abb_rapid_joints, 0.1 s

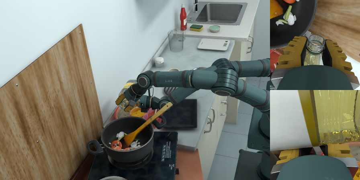R joints -44 83 -32 57 38 -42 -4, 795 212 186, 98 19 10, 21 -96 -21, 0. L joints 29 35 31 72 -53 39 -73, 739 377 281, 66 10 -75, 75 1 66, 29. Torso joints 89. Camera 85 1519 1212, 38 -75 -55, -92 -38 -12
T_ROB_R: MoveAbsJ [-44.2,83.4,-31.6,56.6,38.4,-42.0,-4.3], vmax, fine, tool0;
T_ROB_R: g_MoveTo 0.0;
T_ROB_L: MoveAbsJ [28.6,34.6,30.5,72.2,-52.8,39.0,-73.2], vmax, fine, tool0;
T_ROB_L: g_MoveTo 28.8;
Set_torso [88.9];

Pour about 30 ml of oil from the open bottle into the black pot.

T_ROB_R: MoveAbsJ [-44.3,83.1,-31.8,57.0,38.3,-42.0,-4.4], vmax, fine, tool0;
T_ROB_L: MoveAbsJ [28.9,34.5,30.8,72.4,-52.5,39.0,-73.3], vmax, fine, tool0;
T_ROB_L: g_MoveTo 19.6;
